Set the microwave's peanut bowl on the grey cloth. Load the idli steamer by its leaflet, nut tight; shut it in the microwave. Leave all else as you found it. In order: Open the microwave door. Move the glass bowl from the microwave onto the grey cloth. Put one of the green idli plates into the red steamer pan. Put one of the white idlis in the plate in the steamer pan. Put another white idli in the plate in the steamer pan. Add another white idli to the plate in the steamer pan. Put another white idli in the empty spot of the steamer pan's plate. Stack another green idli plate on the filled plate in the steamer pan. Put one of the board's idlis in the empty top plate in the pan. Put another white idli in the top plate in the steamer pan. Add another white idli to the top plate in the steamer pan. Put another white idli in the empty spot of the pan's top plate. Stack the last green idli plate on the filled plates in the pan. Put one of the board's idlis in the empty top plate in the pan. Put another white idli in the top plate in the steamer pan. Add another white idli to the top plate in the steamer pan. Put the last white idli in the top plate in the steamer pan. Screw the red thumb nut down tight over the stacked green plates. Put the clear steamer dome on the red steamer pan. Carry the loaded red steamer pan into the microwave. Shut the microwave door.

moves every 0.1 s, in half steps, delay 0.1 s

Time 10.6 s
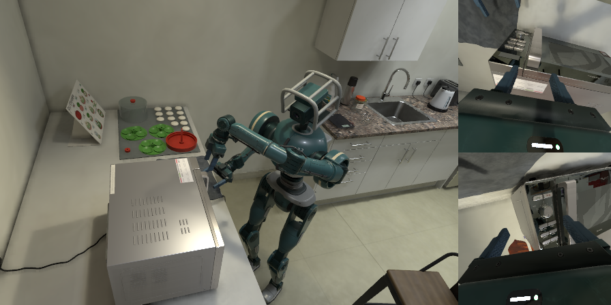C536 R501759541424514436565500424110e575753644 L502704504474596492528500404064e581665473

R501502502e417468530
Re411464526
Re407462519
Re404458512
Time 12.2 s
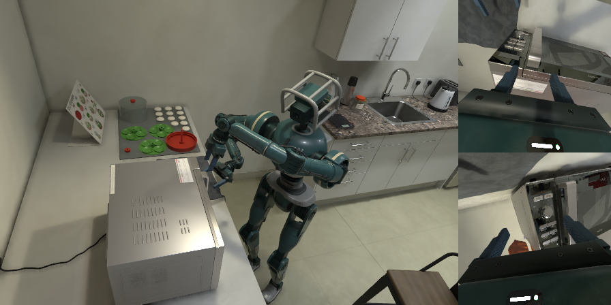C536 R501759541424514436564500424110e517725642 L502704504474596492528500404064e581665473

hold
hold
L502510499500500500488
L504542500
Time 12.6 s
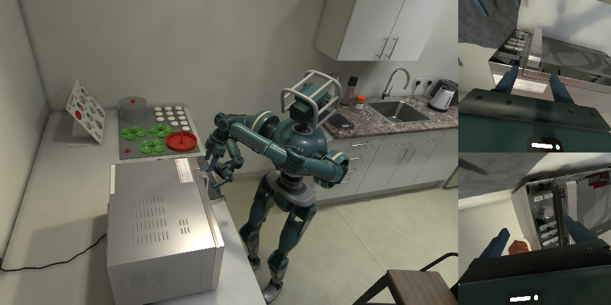C536 R501759541424514436564500424110e518726642 L502704504474596492528500404059e581666473

L505576502
L497590499501498502500
L490586497
L486574497500500500500
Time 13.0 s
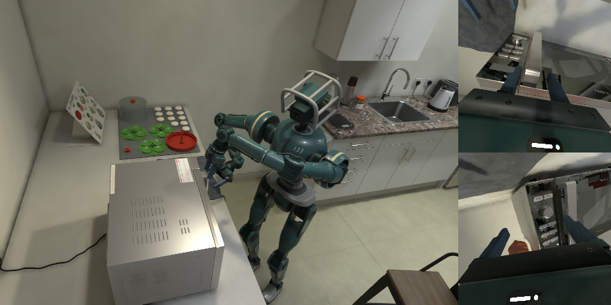C536 R501759541424514436564500424110e518726642 L502719504473596492529500404052e581671469

L486556497500502500468
L492530497500500500500
L497510499
hold
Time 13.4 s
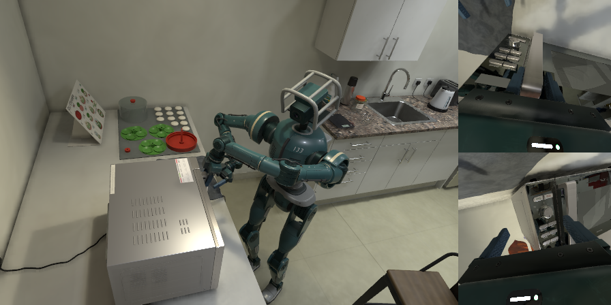C536 R501759541424514436564500424110e518726642 L499729504473596492528500404033e578677469

hold
hold
L504500494
L516500496502504499500
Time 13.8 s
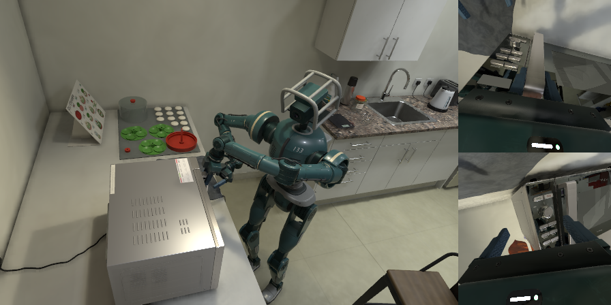C536 R501759541424514436564500424110e518726642 L499729504474596491528499404033e578677469

L530500499502508499500
L548500501502514499500
L561500502502518499500
L570500498502520499500
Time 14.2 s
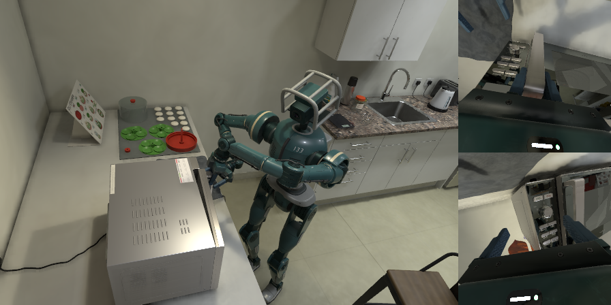C536 R501759541424514436565500424110e518726642 L508729505473596494520499402033e583675463

L585500497502524499500
L600500491502528499500
L608500486502530499500
L612500480502532499500
